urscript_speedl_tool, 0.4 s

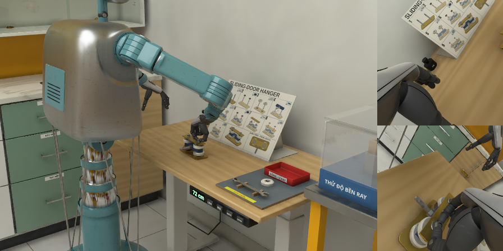R 47 681 1895, 1 100 0, -61 1 79, 2, tips 19 34 106, 19 58 108, 7 44 67. L -160 606 2174, 0 100 0, -96 0 -29, 96, tips 15 12 123, 21 -106 124, 4 -106 125. Base. Camera 749, 0 31 95, 100 0 0

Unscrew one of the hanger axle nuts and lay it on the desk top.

speedl(in_tool([0.005, 0.005, -0.001, 0.01, 0.00, -1.96]), a=5) # right
rq_move(255) # right
set_thumb([0.000, 0.000, 0.000]) # right
set_index([0.000, 0.000, 0.000]) # right
set_middle([0.000, 0.000, 0.000]) # right
speedl(in_tool([0.000, 0.000, 0.000, 0.00, 0.00, 0.00]), a=5) # left
rq_move(0) # left
set_thumb([0.000, 0.000, 0.000]) # left
set_index([0.000, 0.000, 0.000]) # left
set_middle([0.000, 0.000, 0.000]) # left
set_base([0.000, 0.000, 0.000])
